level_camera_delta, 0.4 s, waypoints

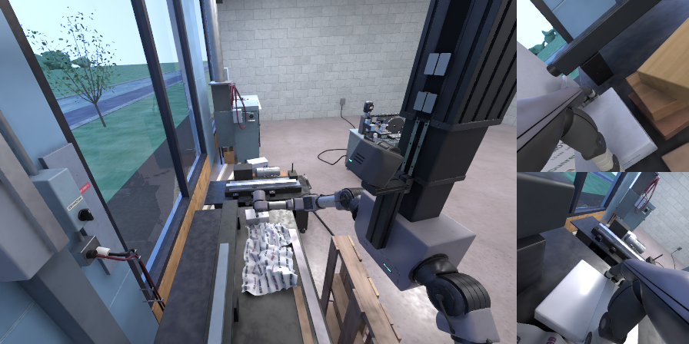R -56 996 1198, 1 100 -9, -15 9 99, 96, tips 15 -14 122, 26 105 124, 5 104 126, -16 104 122, -39 98 105. L 104 979 -50, 7 100 1, 99 -7 9, 96, tips 15 9 124, 28 -123 112, 5 -123 113, -18 -124 109, -43 -115 94. Base. Camera 1922, -2 48 88, 100 4 0

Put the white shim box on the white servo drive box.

R501498501502500500493t503542502i498478504m500484501r500491502l499501500 L501496500500500500500t501473504i499518507m500511504r500504502l500500500 B500500500
